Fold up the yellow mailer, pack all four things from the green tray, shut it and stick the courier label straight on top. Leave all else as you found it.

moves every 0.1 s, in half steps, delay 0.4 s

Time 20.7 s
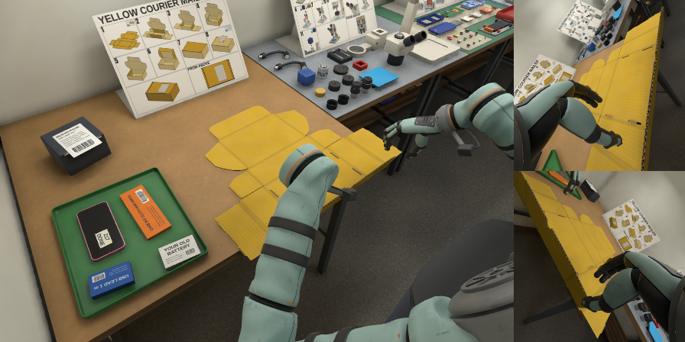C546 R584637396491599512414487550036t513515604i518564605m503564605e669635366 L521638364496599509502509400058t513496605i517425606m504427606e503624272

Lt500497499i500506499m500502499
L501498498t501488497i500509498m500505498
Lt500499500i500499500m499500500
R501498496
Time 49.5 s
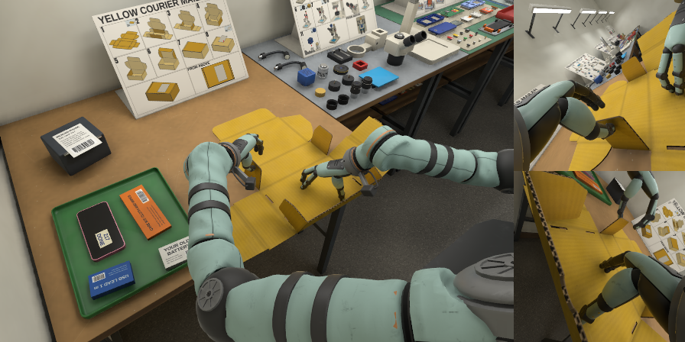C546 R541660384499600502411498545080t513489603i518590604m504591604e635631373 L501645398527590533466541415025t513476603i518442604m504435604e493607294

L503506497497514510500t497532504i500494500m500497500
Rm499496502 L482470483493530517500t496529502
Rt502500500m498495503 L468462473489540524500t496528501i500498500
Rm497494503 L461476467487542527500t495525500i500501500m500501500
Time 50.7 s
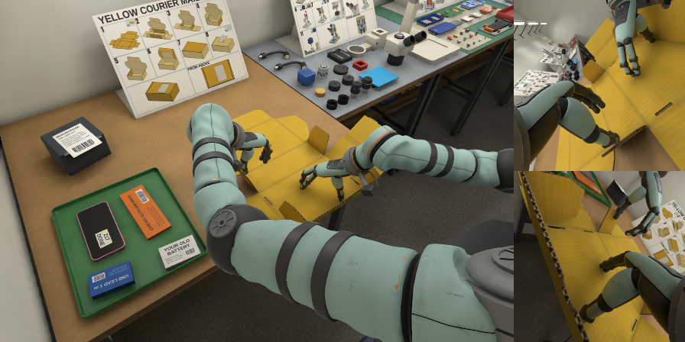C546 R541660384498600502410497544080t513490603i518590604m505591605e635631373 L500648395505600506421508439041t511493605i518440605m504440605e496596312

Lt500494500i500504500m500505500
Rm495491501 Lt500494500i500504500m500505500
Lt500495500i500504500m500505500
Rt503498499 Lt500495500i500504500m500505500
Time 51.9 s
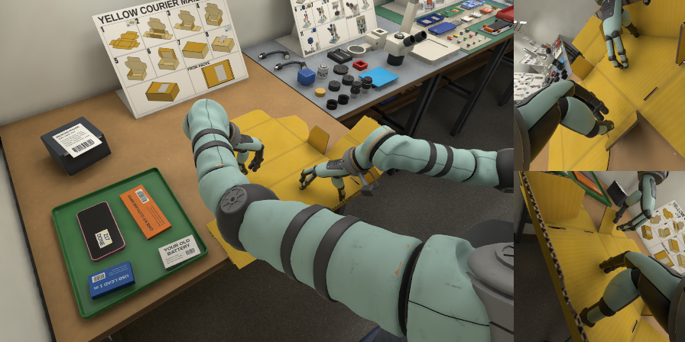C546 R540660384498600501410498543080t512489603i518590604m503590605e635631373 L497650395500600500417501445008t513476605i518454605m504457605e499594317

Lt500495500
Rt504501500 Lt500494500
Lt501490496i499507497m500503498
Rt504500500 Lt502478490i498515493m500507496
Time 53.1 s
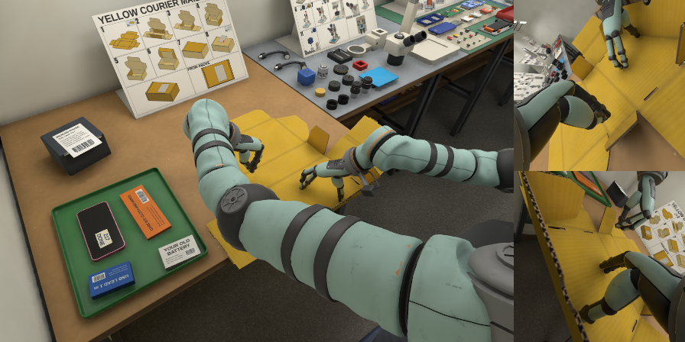C546 R541660384498600502410497543080t515491603i518590604m503590605e635631373 L497650395500600500417501445000t512460602i518461604m505460604e499594317

Rt498501500 L486462476519462474500t502508503i500493501m501494502
Rt501500500 L474478481518464470500t502513502i500491500m500491501
Rt501501500 L465492483518466470500t501506502i500497501m500497501
Rt501501500 L470512488518468472500t500509500i500492500m500492500
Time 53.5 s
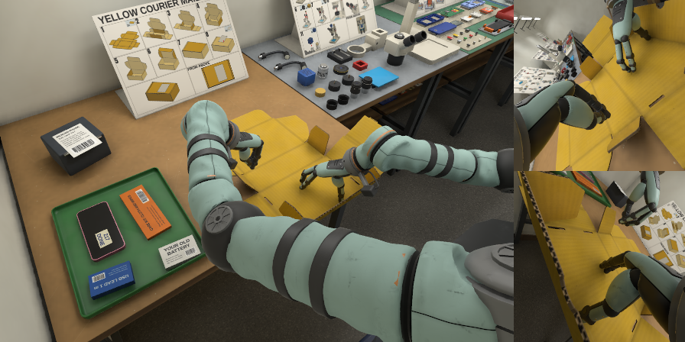C546 R541660384497600502410497544080t515491602i518590604m503590605e636631373 L497645393505600507425508434000t511459602i518461604m502460603e492595307

Rt498502500 L481530495515470473500t500512500i500489500m500489500
Rt502501500 L502530507509478480500t500516500i500484500m500484500
Rt502502500 L521522516505486489500t500501500i500499500m500499500
L539512525501492498500t501502500i500499500m500499500
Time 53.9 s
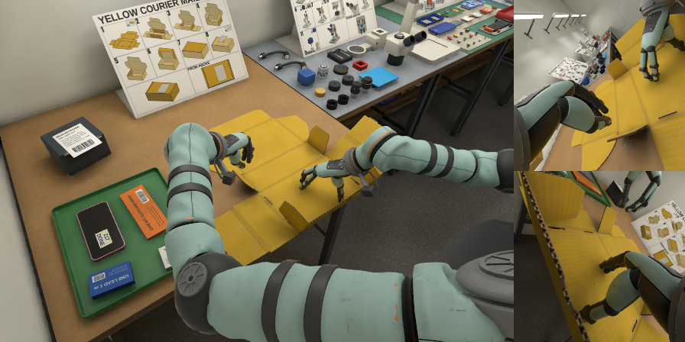C546 R540660384497600502410497544080t515491602i518590604m503590605e636631373 L492640389520595524449531419007t513470604i518451605m503451605e488600292

Rt497500501 L553504533497496503500t505500500i499500500m501500500
Rt495497501m503497502 L559508536497498505500t510500500i500496500
Rm503501502 L559520536497500503500t514497501i500498500m500499500
Rt499497500m504506501 L559538534498500501500t518495502
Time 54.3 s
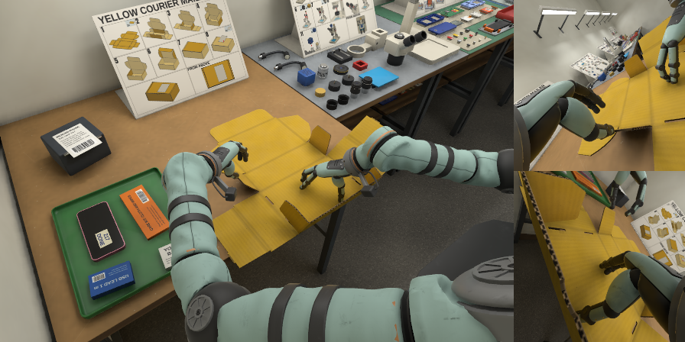C546 R541660384498600502410497544080t516492602i518590604m501587605e636631373 L491644390529589535469544415033t508484604i518438605m503438605e491607288

Rm504511501 L557554536498500499500t521493502i500501500e525520531
Rm504516501 L551570532t527493503
Rm503519500 L546568529t532492504
Rm502523500 L535542515t536491503
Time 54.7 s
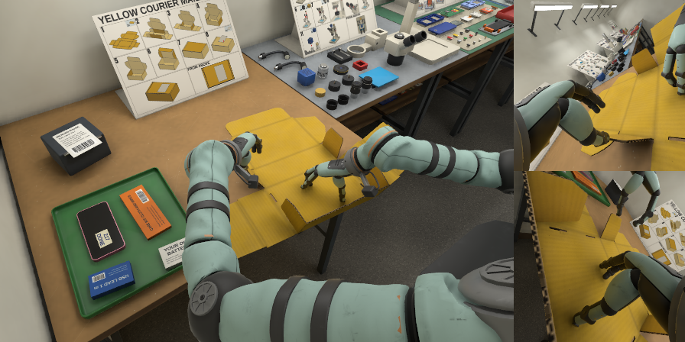C546 R541660384498600503411497545079t512491603i518590604m500576606e636631373 L500642396523591534469540414036t498487602i518438605m504439605e491605292

Rm502526499 L526514505502500494500t537489502
Rm501529498 Lt535489500
Rm501529496 L514498495499502498500t533492498i500498500m500498500
Rm500523495 L504478491497514505500t528496497
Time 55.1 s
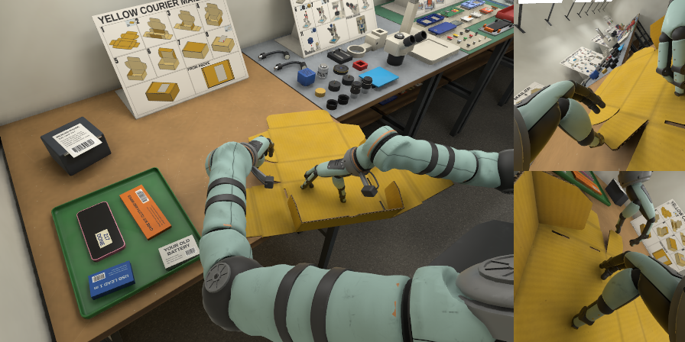C546 R541660384498600502411498545079t513489603i518590604m504572605e636631373 L507652402521592532468537413034t493486601i518439605m503440605e495608298

Rt500502501m500511497 L494458484492530514500i500499500
Rt500506502m499496502 L481458476488540522500t511504499i500499500
Rt500506502m499490503 L472470472485542525500t491506502i500501500m500501500
Rt500507502i500499500m498488504 L466486470481542524500t481507503
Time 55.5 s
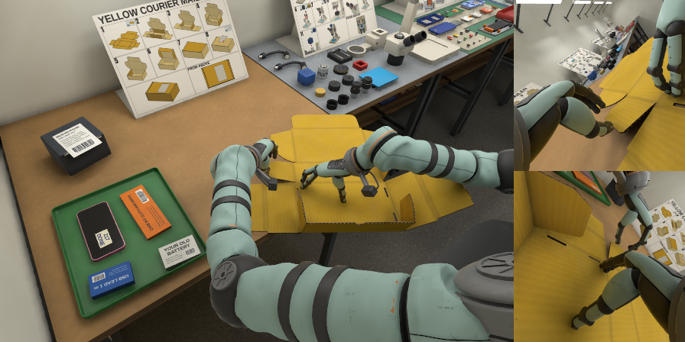C546 R541660384498600502411498545080t513487602i518590604m505596604e636632373 L509654403522592532467538414024t516476604i518439605m503439605e496609299

Rm499487503 L465498474479540523500t480503502i500503500m500503500
Rt500507502m499485503 L465514483477534523500t488498501m500501500
Rt500507503m499484503 L468524489478528519500t495487497i500508498m500504499
Rt501507502m499483503 L483516495487516511500t498497500i500504500m500504500
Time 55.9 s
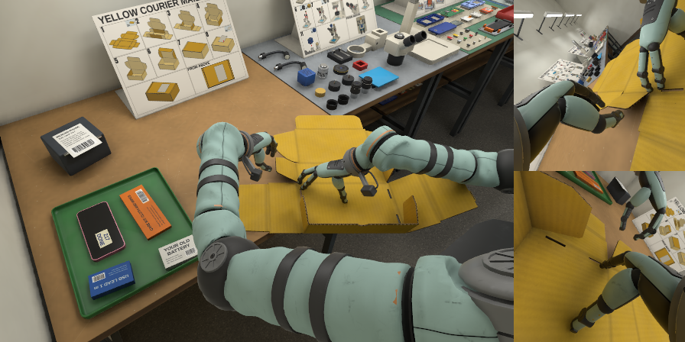C546 R541661384499600501411499545080t513486602i518590604m504603603e635631373 L505646398514597520440525424027t533477602i518438605m503438605e492601301

Rt501508502m499483503 L497504497495506505500t499497500i500504500m500505500
Ri501500500m500482503 Li500502501m500504501
Rm500482503 Lt499499501i500504500m500505500
Rt501505502m500482503 Lt500498500i500504500m500505500
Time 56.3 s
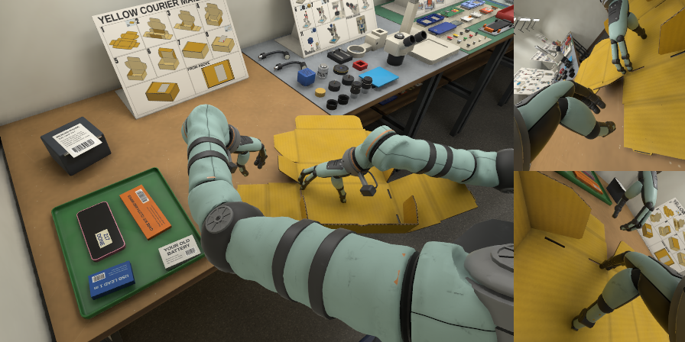C546 R541661384499600501410499545080t512488602i517589604m504598603e635631373 L497650393502600503420503440024t514478604i518441605m503440605e495595311

Rm500482503 L500498500t500497500i500505500m500505500
Rt500504501m500482503 Lt500496500i500504500m500505500
Rt501503501i500501500m500482503 Li500505500m500505500
Rt502502500m501482503 Lt500496500i500505500m500505500
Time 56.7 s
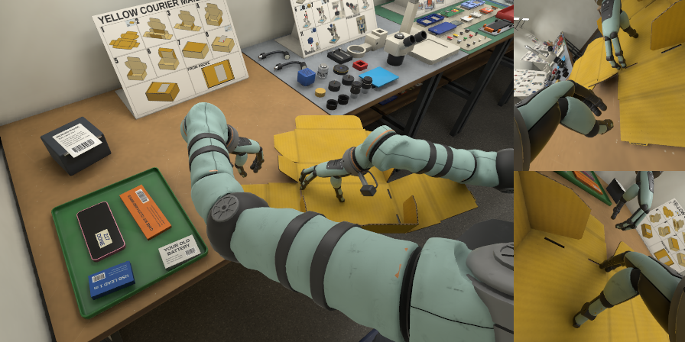C546 R541660384499600501410498544080t513491603i518589604m503594604e635631373 L496650393500600501419501442016t513475604i518446605m503446605e496594313

Rm501482503 Lt500496500i500505500m500505500
Lt500496500i500505500m500505500
Rt501503501m501482503 Lt500496500i500504500
Lt500496500
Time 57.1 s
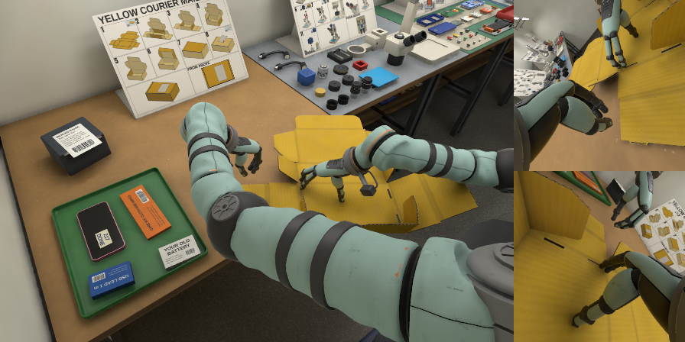C546 R541660384498600501410498544080t513491603i518589604m503592604e635631373 L496650393500600500419501442007t513471604i518451605m503452605e496594313

Rt500503501m500481502 Lt500496499i500504499m500502499
Rt500504501 Lt502482492i498514494m501506496
Lt504469483i497523488m501511494
Lt505467480i496523487m501511494
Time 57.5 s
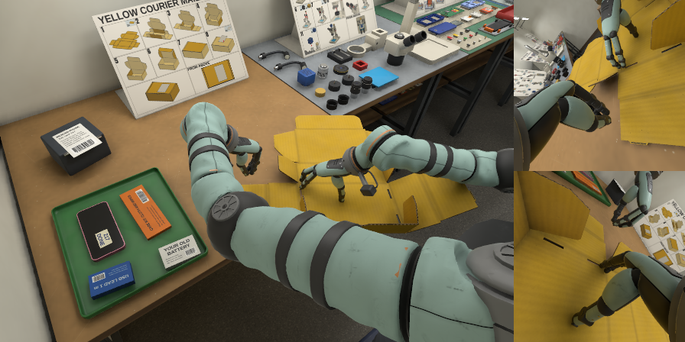C546 R541660384498600502410498544080t514491603i518590604m503591605e635631373 L496650393500600500419500442000t513467604i518456606m503457606e496594313

Rt500504501m501481502 Lt506468478i494521486m501511493
Lt505477486i497516491m500509495
Rt500505501 Lt505481489i498513493m501507496
Lt507470478i497521486m501512493
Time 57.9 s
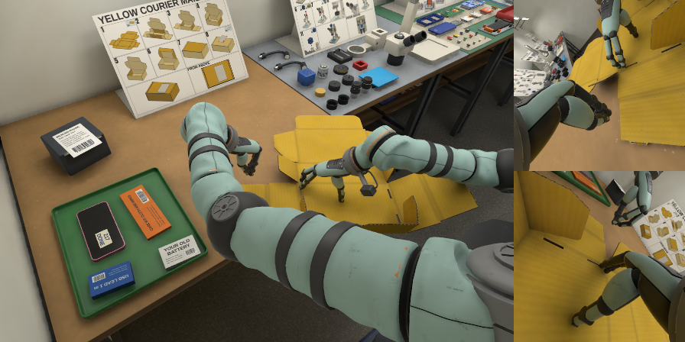C546 R541660384498600502410497544080t513491603i518590604m503590605e635631373 L496650393500600500419500442000t512461603i520461604m504460604e496594313

Lt505477487i498516491m499508495
Lt505475485i498517490m499509495
Lt505477486i498515491
Lt507469478i497521486m499512493
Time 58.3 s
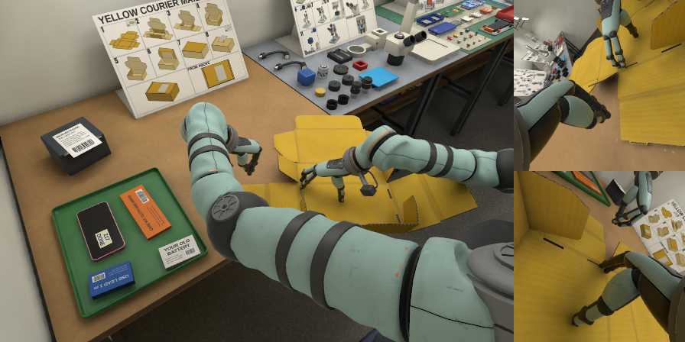C546 R541660384498600502410497545080t513491603i518590604m503590605e635631373 L496650393500600500419500442000t512459602i518462604m505460604e496594313

Rt500504500 Lt507471480i497520487m501511493
Rt500503500 Lt508470478i497521486m502512493
Rt500501499m501481501
Lt507471479i497520486
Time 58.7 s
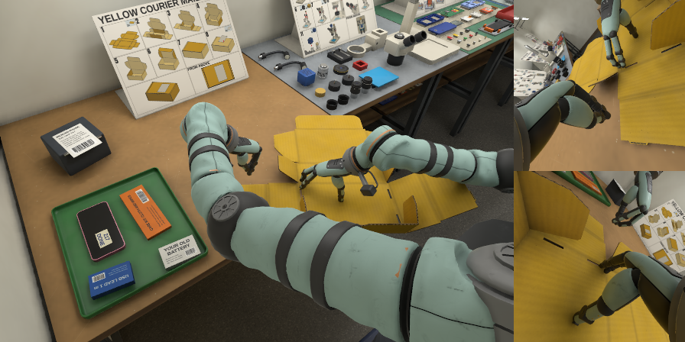C546 R541660384498600502411498545080t513492604i518590604m503590605e635631373 L496650393500600500419500442000t511458602i517463603m503460604e496594313

Rt500502500 Lt507473480i497519487m502511493
Lt507473480
L502496499m502511493
Rm500484502 Lt507474481
hold
Rm500485502
hold
Rt500502500
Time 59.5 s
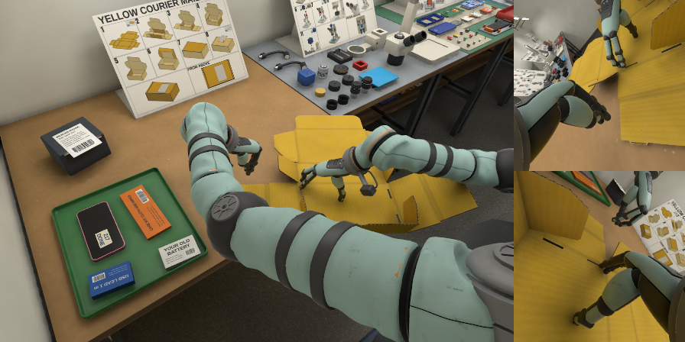C546 R541660384498600502411498545080t513492603i518590604m504588605e635631373 L496650393500600500419500442000t511454600i517466602m503461604e496594313

Rm500486502
hold
hold
Rm501487502
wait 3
Rm500488502
hold
Rm500488503
hold
Rm500489503
hold
hold
Rm500490502
hold
hold
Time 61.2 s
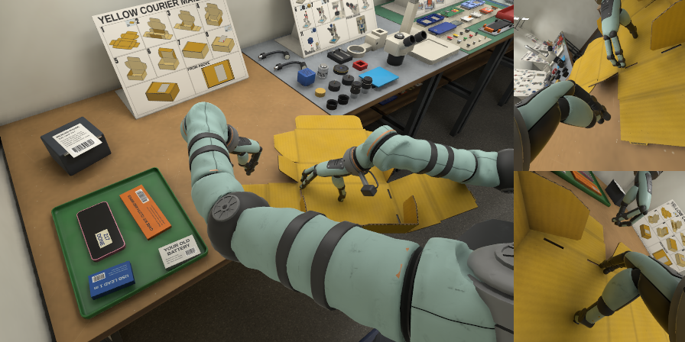C546 R541660384498600502410497545080t513494603i518590604m503588606e635631373 L496650393500600500419500442000t511454600i517466602m503461604e496594313

Rm500491501
hold
hold
Rm501492501
hold
hold
hold
Rm500492502
Rm500493502
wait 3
Rm500493502
hold
Rm500494502
hold
